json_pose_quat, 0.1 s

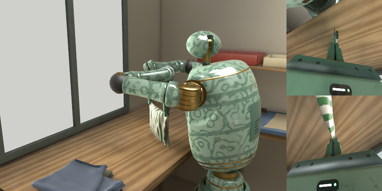R 518 -146 194, 0 0 -100, 64 77 0, 2. L 322 19 197, -1 0 -100, 64 76 -1, 2. Base. Camera -390 1366 685, 52 -82 -25, -84 -53 -1
{"right": {"position": [0.518, -0.146, 0.194], "rotation": [0.001, 0.342, 0.940, 0.002], "gripper": 0.002}, "left": {"position": [0.322, 0.019, 0.197], "rotation": [0.005, -0.343, -0.939, 0.003], "gripper": 0.002}, "base": [0.000, 0.000, 0.000]}

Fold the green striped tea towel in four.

{"right": {"position": [0.496, -0.173, 0.196], "rotation": [0.000, 0.391, 0.920, 0.001], "gripper": 0.000}, "left": {"position": [0.317, 0.012, 0.199], "rotation": [0.005, -0.392, -0.920, 0.003], "gripper": 0.000}}
